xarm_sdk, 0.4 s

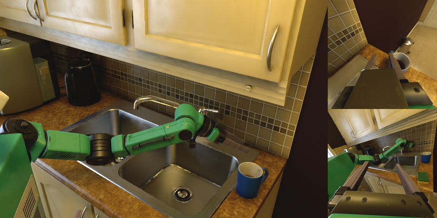R 321 -120 468, 12 99 -7, 92 -14 -38, 80. L 748 268 316, 86 -11 -50, -10 -99 4, 38. Camera 385 -467 886, 11 87 -48, 99 -13 0
right.set_servo_cartesian([320.6, -120.2, 468.1, -100.5, -67.5, 2.7])
right.set_gripper_position(850)
left.set_servo_cartesian([747.9, 268.1, 315.6, 175.9, -59.8, -2.4])
left.set_gripper_position(402)

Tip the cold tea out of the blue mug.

right.set_servo_cartesian([321.0, -121.0, 467.7, -100.6, -67.5, 2.7])
left.set_servo_cartesian([736.2, 181.4, 296.9, 178.4, -40.6, -14.6])
